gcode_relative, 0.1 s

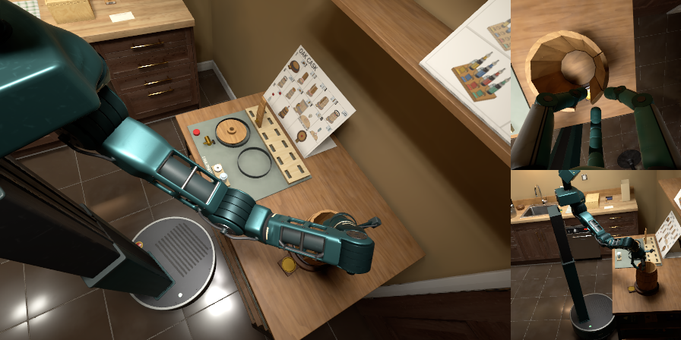R 354 -521 238, 9 -16 -98, -86 -50 0, 31, tips 0 -24 153, 20 12 153, -21 12 152. Base. Camera 34 -405 925, 43 26 -86, 68 -72 12

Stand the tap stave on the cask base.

G91 G1 X15.3 Y3.4 Z1.5 A-3.7 B-1.8 C5.6 S30.8
